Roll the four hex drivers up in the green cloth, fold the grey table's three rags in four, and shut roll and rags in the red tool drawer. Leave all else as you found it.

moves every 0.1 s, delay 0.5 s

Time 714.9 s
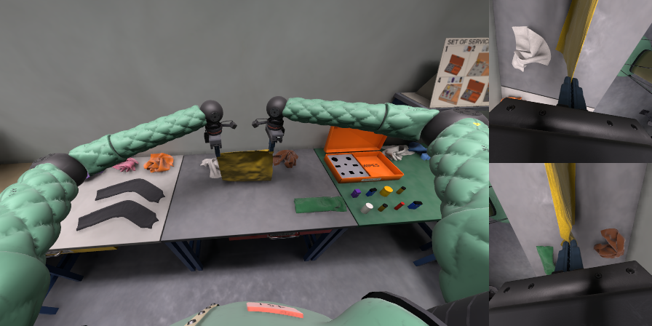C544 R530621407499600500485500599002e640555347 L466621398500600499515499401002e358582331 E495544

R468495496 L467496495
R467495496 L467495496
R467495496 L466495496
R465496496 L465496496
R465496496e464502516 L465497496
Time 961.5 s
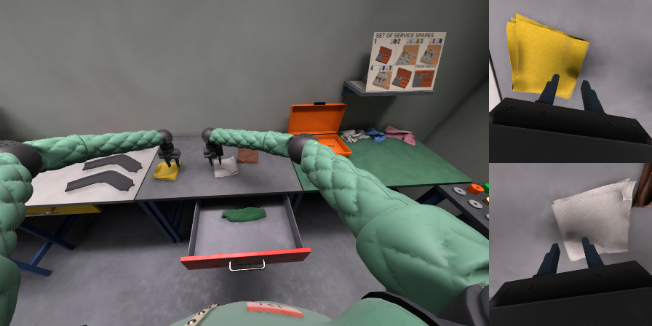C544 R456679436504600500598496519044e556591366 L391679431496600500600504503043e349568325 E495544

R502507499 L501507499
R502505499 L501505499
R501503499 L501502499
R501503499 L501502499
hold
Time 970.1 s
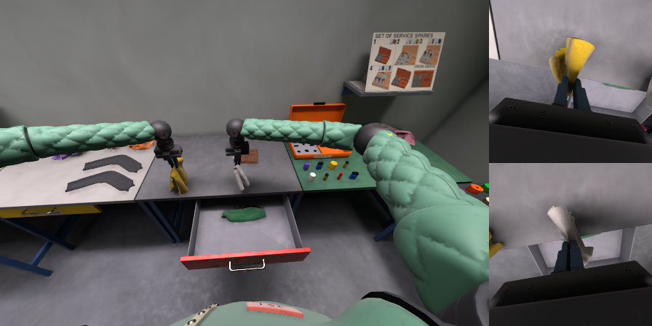C544 R494646402500600500599500510004e614576360 L414646396500600500600500507011e331550308 E495544

R526500473e523502486 L523500472
R526499473500501500500e523502485 L523500473
R526501473e524501484 L523501472
R528503472 L523503471
R528504472 L523505471
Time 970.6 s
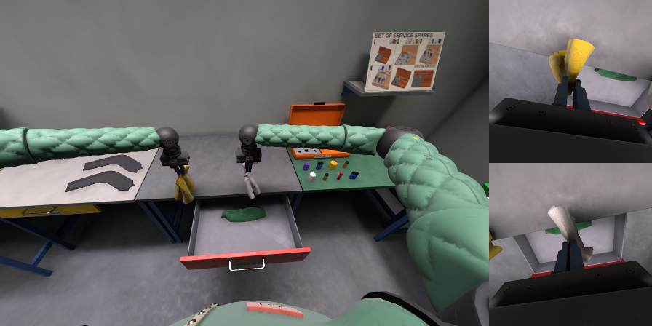C544 R508645388500600500600500509004e628575353 L426645383500600500600500507011e331549309 E495544

R528506471 L523506471
R527508471 L522507471
R526509472500501500500 L522508471
R525509473e522501480 L521509472
R523510474e520501481 L520510474
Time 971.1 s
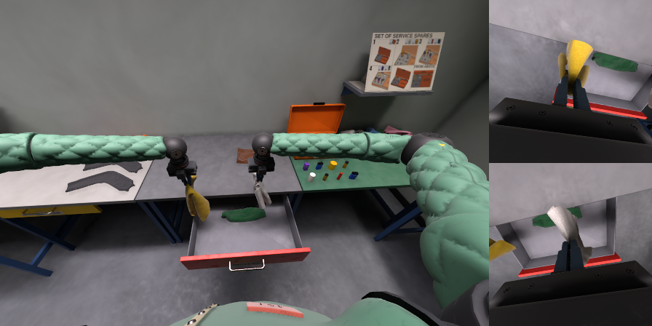C544 R521647375500600500600500508004e642575343 L437647369500600500600500507011e332552311 E495544

R521511475e517503482 L517512476
R518512478e514502485 L515512478
R515512482e511503487 L512512481
R513514484 L510514483
R511517484499501500500 L509517485
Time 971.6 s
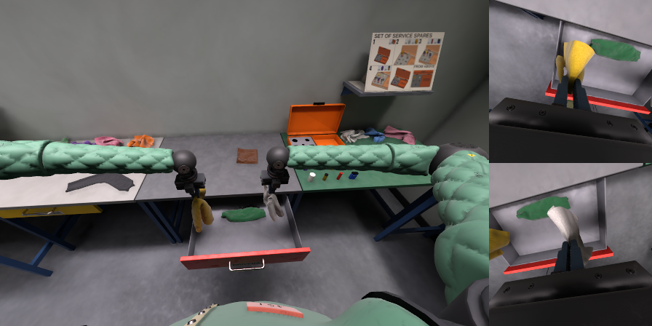C544 R534652361500600501600500507004e655576332 L448652355500600500600500507011e335556315 E495544

R510521486 L508520486
R509524488500500500500 L507524487e509516507
R508526489 L505526489e509517506
R506523491 L504524491e508513506
R503519493 L502520493e506511504
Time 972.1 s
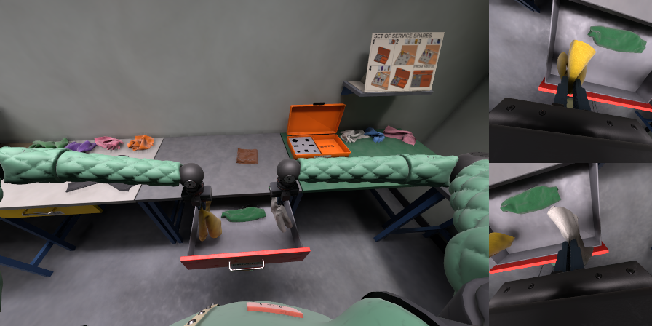C544 R541660352500600500600500507004e661578324 L454659346500600500600500507011e338563318 E495544

R501512496 L501512496e504509502
R500507497 L500507497
L500503498
hold
R499499499
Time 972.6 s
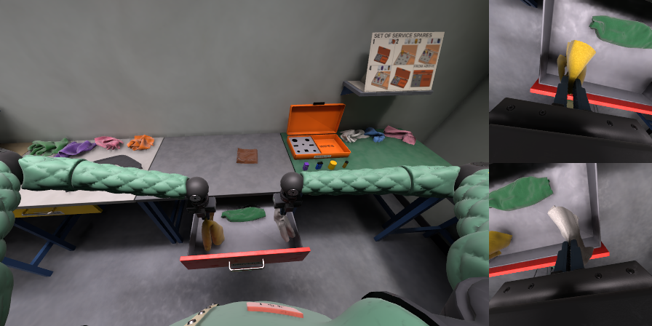C544 R545673348500600500600500507004e663582320 L456673342500600500600500507011e342570321 E495544

hold
hold
hold
L498499499
R498498499
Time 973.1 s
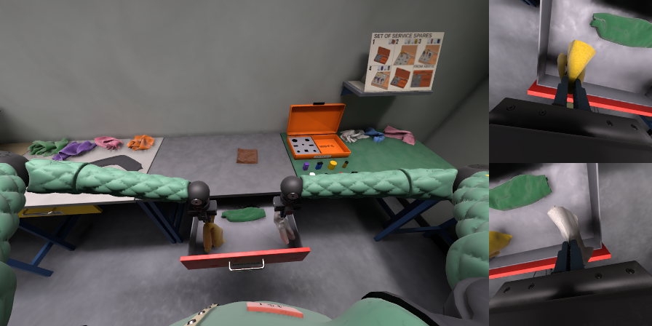C544 R545674347500600500600500507004e663583320 L457674341500600500600500507011e342572321 E495544

L498499499
hold
hold
hold
R500499499 L500499499
